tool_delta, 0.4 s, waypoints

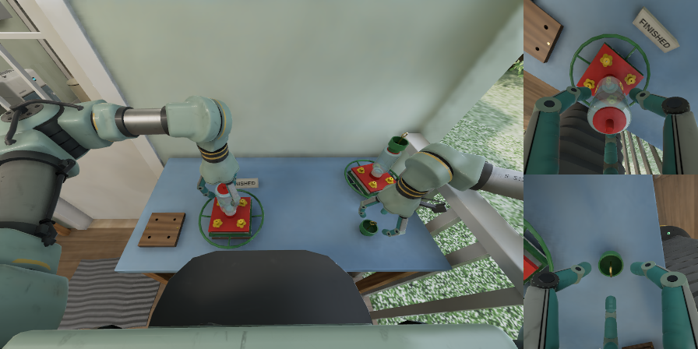R 362 509 262, 0 100 0, -77 0 -63, 65, tips 0 -40 147, 35 20 147, -35 20 147. L -103 423 298, 1 100 0, 37 0 93, 63, tips 0 39 147, 35 -20 147, -34 -19 146. Base. Camera 602, 0 75 66, 100 0 0

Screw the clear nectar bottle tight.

R500500500500500500501t500500500i500500500m500500500 L500500500500501428489t500495500i495503500m504502500 B500500500
